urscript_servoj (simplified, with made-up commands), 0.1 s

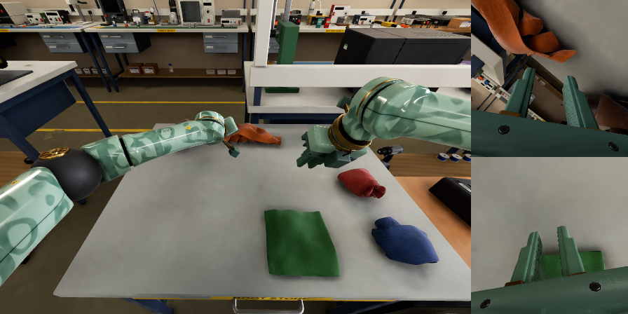R joints 105 54 -87 122 104 -88 96, 516 -179 951, 36 21 -91, 4 -98 -21, 20. L joints 89 14 -87 69 50 -60 -69, 748 35 875, 77 -16 -62, -17 88 -44, 34. Torso joints 230. Base. Head 0 43. Camera 197 0 1269, 73 0 -68, 0 -100 0
right: servoj([1.8402, 0.9490, -1.5111, 2.1331, 1.8236, -1.5401, 1.6686])
right: rq_move(208)
left: servoj([1.5514, 0.2394, -1.5116, 1.2013, 0.8745, -1.0532, -1.1990])
left: rq_move(176)
set_torso([0.230])
set_base([0.000, 0.000, 0.0000])
set_head([-0.0003, 0.7519])

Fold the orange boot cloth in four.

left: servoj([1.5783, 0.2317, -1.5493, 1.1696, 0.9278, -1.0335, -1.3591])
set_base([0.000, 0.000, -0.0001])
